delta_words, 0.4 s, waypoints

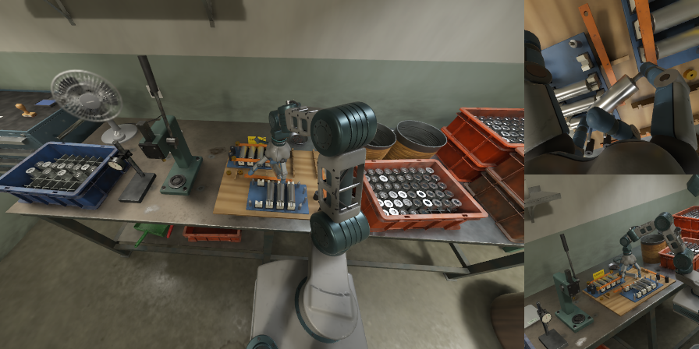R 66 610 543, 0 100 1, 94 0 35, 84, tips 0 -126 135, 75 0 161, 0 -24 99, -75 0 160. Base. Head 4 50. Camera 1543, 0 77 64, 100 0 0

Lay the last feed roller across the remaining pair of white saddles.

R left 67 down 10 near 78 tipnear 1 cw 21 open 1t500500500i480500502m500500501r520500502 B500500500
